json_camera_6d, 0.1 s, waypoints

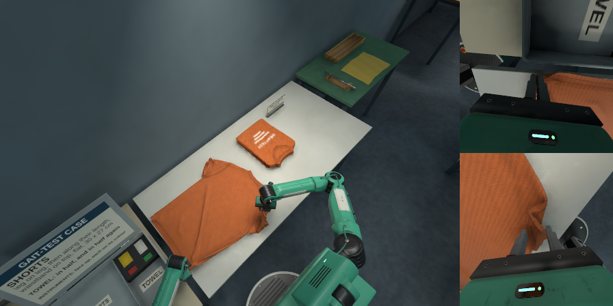R 199 322 1410, 5 56 82, 99 10 -13, 40. L -230 613 1272, 3 56 83, -61 -64 46, 4. Base. Camera 2240, -4 -56 -82
{"right": {"position": [0.199, 0.322, 1.410], "rotation": [0.158, -0.819, 0.552, 0.986, 0.101, -0.132], "gripper": 0.040}, "left": {"position": [-0.230, 0.613, 1.272], "rotation": [-0.788, 0.522, -0.326, -0.615, -0.641, 0.460], "gripper": 0.004}, "base": [0.000, 0.000, 0.000]}

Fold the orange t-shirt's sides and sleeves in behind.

{"right": {"position": [0.197, 0.329, 1.402], "rotation": [0.356, -0.780, 0.515, 0.933, 0.266, -0.243], "gripper": 0.040}, "left": {"position": [-0.230, 0.613, 1.271], "rotation": [-0.797, 0.513, -0.319, -0.603, -0.648, 0.465], "gripper": 0.000}, "base": [0.000, 0.000, 0.000]}
